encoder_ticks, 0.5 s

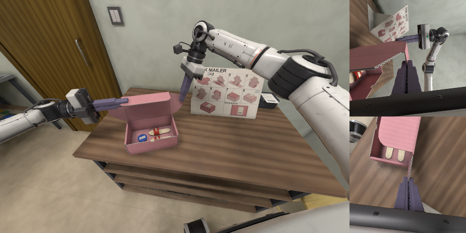R joints 95 26 -82 55 -77 95 -61, 596 -161 853, -3 27 -96, 100 4 -2, 2. L joints 79 43 -93 67 2 67 -12, 556 80 898, -1 -100 0, 5 0 100, 2. Torso joints 191. Base. Head -14 43. Camera 151 -20 1166, 71 -17 -68, -24 -97 0
3132,2341,1115,2672,1167,3123,1353,2,2942,2539,991,2806,2072,2815,1916,2,191,0,0,2048,1893,2537

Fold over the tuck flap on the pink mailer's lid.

3131,2339,1115,2667,1169,3126,1350,3,2885,2515,1057,2763,2018,2834,1554,3,192,0,0,2048,1894,2537
